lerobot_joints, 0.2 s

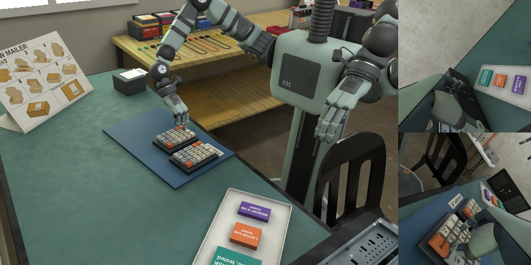R joints 140 30 -4 103 -20 -44 -99, 447 -244 71, 0 -1 -100, 0 100 -1, 15, tips 13 19 105, 13 58 105, 6 36 60, -8 34 54. L joints 168 52 49 116 74 -18 -33, 440 280 309, 0 0 -100, -100 0 0, 81, tips 13 10 103, 18 -89 104, 3 -89 105, -11 -90 102. Torso joints 594. Base. Camera 1069 532 686, -57 -62 -55, -74 67 2
{"right_j1.pos": 139.5, "right_j2.pos": 30.0, "right_j3.pos": -4.2, "right_j4.pos": 103.3, "right_j5.pos": -20.2, "right_j6.pos": -43.5, "right_j7.pos": -99.0, "right_grip.pos": 19, "right_thumb_x.pos": 12.7, "right_thumb_y.pos": 19.4, "right_thumb_z.pos": 104.5, "right_index_x.pos": 12.9, "right_index_y.pos": 58.2, "right_index_z.pos": 105.4, "right_middle_x.pos": 5.7, "right_middle_y.pos": 36.5, "right_middle_z.pos": 59.9, "right_ring_x.pos": -8.1, "right_ring_y.pos": 34.0, "right_ring_z.pos": 53.5, "left_j1.pos": 168.0, "left_j2.pos": 52.3, "left_j3.pos": 49.1, "left_j4.pos": 115.5, "left_j5.pos": 73.8, "left_j6.pos": -18.5, "left_j7.pos": -32.9, "left_grip.pos": 100, "left_thumb_x.pos": 12.6, "left_thumb_y.pos": 10.3, "left_thumb_z.pos": 103.3, "left_index_x.pos": 17.8, "left_index_y.pos": -89.0, "left_index_z.pos": 104.3, "left_middle_x.pos": 3.4, "left_middle_y.pos": -89.5, "left_middle_z.pos": 105.3, "left_ring_x.pos": -10.6, "left_ring_y.pos": -90.1, "left_ring_z.pos": 102.1, "t1.pos": 594.1, "forward.pos": 0.0, "left.pos": 0.0, "turn_left.pos": 0.0}

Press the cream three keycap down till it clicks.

{"right_j1.pos": 141.3, "right_j2.pos": 33.4, "right_j3.pos": -4.4, "right_j4.pos": 104.3, "right_j5.pos": -20.2, "right_j6.pos": -42.9, "right_j7.pos": -95.5, "right_grip.pos": 19, "right_thumb_x.pos": 12.7, "right_thumb_y.pos": 19.5, "right_thumb_z.pos": 104.2, "right_index_x.pos": 12.8, "right_index_y.pos": 59.3, "right_index_z.pos": 105.4, "right_middle_x.pos": 5.7, "right_middle_y.pos": 36.4, "right_middle_z.pos": 61.5, "right_ring_x.pos": -8.1, "right_ring_y.pos": 34.1, "right_ring_z.pos": 55.1, "left_j1.pos": 168.0, "left_j2.pos": 52.2, "left_j3.pos": 49.1, "left_j4.pos": 115.6, "left_j5.pos": 73.8, "left_j6.pos": -18.5, "left_j7.pos": -32.9, "left_grip.pos": 100, "left_thumb_x.pos": 12.6, "left_thumb_y.pos": 10.3, "left_thumb_z.pos": 103.3, "left_index_x.pos": 17.8, "left_index_y.pos": -89.0, "left_index_z.pos": 104.3, "left_middle_x.pos": 3.4, "left_middle_y.pos": -89.5, "left_middle_z.pos": 105.3, "left_ring_x.pos": -10.6, "left_ring_y.pos": -90.1, "left_ring_z.pos": 102.1, "t1.pos": 594.0, "forward.pos": -0.1, "left.pos": -0.2, "turn_left.pos": 0.0}
